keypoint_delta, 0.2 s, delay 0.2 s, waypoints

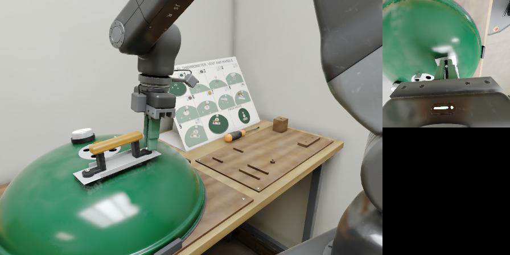R -97 255 567, -13 99 -8, 56 0 -83, 7. Camera 410, -1 36 93, 100 2 0

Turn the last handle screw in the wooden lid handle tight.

R504500484512501533478501510
